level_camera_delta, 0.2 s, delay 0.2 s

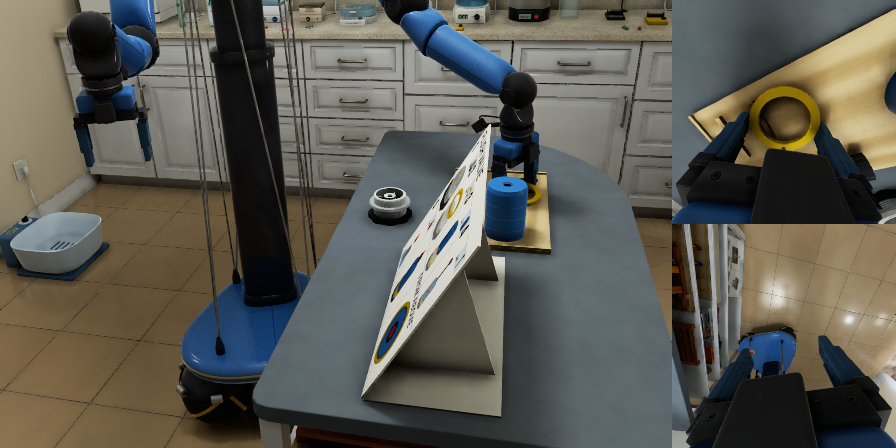R -426 455 1162, 0 100 0, -99 0 -14, 94. L 358 640 1333, 6 100 6, -77 9 -63, 94. Base. Camera 669, -2 47 88, 100 5 0

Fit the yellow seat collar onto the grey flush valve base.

R500500500 L500500500500500500460 B500500500
